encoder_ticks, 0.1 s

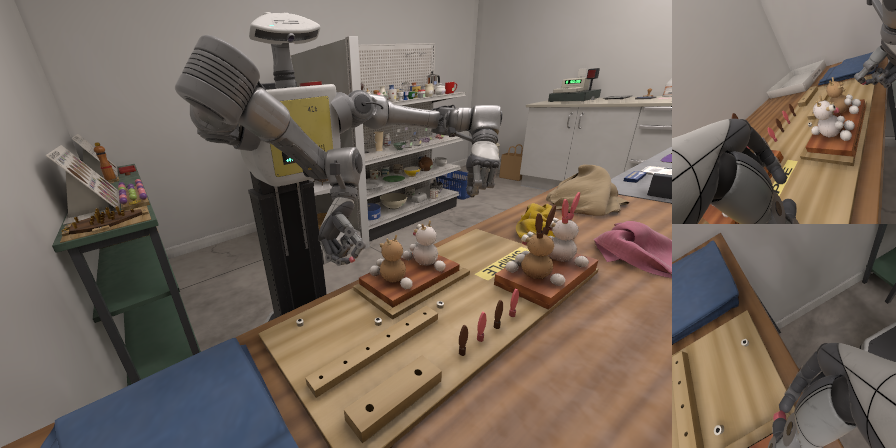R joints 100 36 -114 138 66 -85 -83, 511 -111 88, 80 0 -61, -47 -63 -62, 1, tips 17 38 123, 19 62 124, 7 47 76, -11 45 67. L joints 20 76 -19 130 85 -50 8, 532 275 145, 1 -26 -97, -71 68 -18, 9, tips 17 -33 122, 18 -69 124, 7 -47 80, -11 -43 71. Torso joints 677. Base. Camera 1024 -452 441, -79 47 -39, 55 83 -9
3185,2454,754,3618,2797,1077,1109,1,17,38,123,19,62,124,7,47,76,-11,45,67,2277,2908,1830,3529,3016,1480,2135,9,17,-33,122,18,-69,124,7,-47,80,-11,-43,71,677,0,0,2048

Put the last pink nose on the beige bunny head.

3207,2383,732,3606,2808,1017,1106,0,16,40,122,19,60,123,7,47,76,-11,45,67,2276,2908,1830,3529,3016,1480,2135,9,16,-32,122,18,-68,124,6,-47,80,-11,-43,71,677,0,0,2048
